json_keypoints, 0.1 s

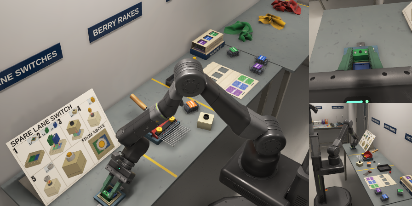R 439 522 48, -1 83 -56, 100 1 1, 33. Base. Camera -202 979 1183, 49 -57 -66, -76 -65 0
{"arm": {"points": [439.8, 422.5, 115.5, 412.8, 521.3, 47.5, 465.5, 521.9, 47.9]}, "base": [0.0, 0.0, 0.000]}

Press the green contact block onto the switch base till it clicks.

{"arm": {"points": [438.9, 423.3, 103.6, 427.4, 520.9, 33.8, 448.9, 521.1, 33.9]}, "base": [-0.1, 0.0, 0.000]}
